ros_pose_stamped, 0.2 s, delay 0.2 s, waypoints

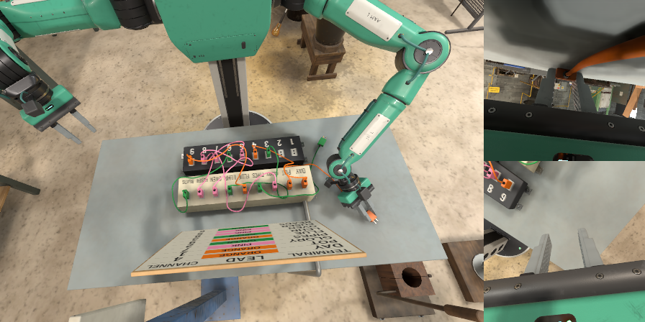R 435 -404 324, 18 19 -97, 69 -72 -1, 38. L 684 440 15, 72 48 -50, -56 83 0, 24. Camera 818 36 818, -44 -2 -90, 9 99 -7
right_pose: {position: {x: 0.4348, y: -0.4041, z: 0.3245}, orientation: {x: -0.920, y: -0.368, z: -0.120, w: 0.053}}
right_gripper: {position: 0.0378}
left_pose: {position: {x: 0.6838, y: 0.4401, z: 0.0148}, orientation: {x: -0.252, y: 0.828, z: 0.144, w: 0.480}}
left_gripper: {position: 0.0238}

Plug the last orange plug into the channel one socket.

right_pose: {position: {x: 0.4349, y: -0.4043, z: 0.3242}, orientation: {x: -0.920, y: -0.368, z: -0.120, w: 0.053}}
left_pose: {position: {x: 0.6833, y: 0.4404, z: 0.0648}, orientation: {x: -0.275, y: 0.837, z: 0.144, w: 0.450}}
left_gripper: {position: 0.0000}
